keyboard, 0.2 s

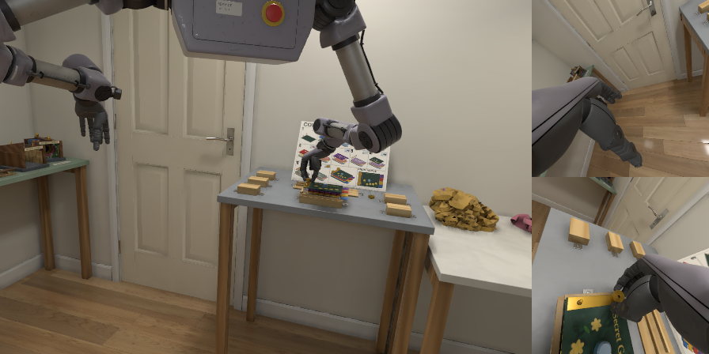R 193 323 1327, 0 100 -1, -64 1 77, 17, tips 15 30 124, 22 63 126, 5 62 125, -12 41 57, -28 39 52. L -474 184 1019, 0 100 0, 26 0 -97, 96, tips 15 12 123, 26 -105 124, 5 -106 125, -16 -106 122, -40 -102 103. Base. Camera 400, 2 24 97, 100 -7 0

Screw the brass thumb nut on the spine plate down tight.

R> w1 e23 x15 little 0 1 -1
